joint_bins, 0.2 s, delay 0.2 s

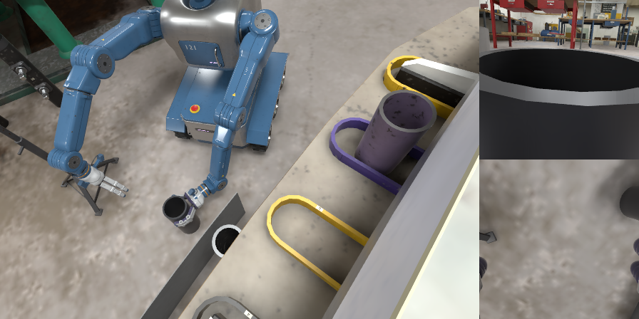R joints 113 5 49 -2 -64 -89, 688 -275 345, 0 0 -100, 8 100 0, 126, tips 0 -75 146, 12 74 147, -12 74 147. L joints 69 -14 42 -25 67 96, 710 -46 197, 82 -58 5, -58 -82 0, 75, tips 0 49 145, 12 -43 146, -12 -42 145. Torso joints 142. Camera 899 436 1259, -41 -23 -88, -25 96 -13

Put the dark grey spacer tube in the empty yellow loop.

128 128 128 128 128 128 255 128 128 128 128 128 128 128 128 128 139 127 146 131 140 126 122 128 128 128 128 128 128 128 128 128 128
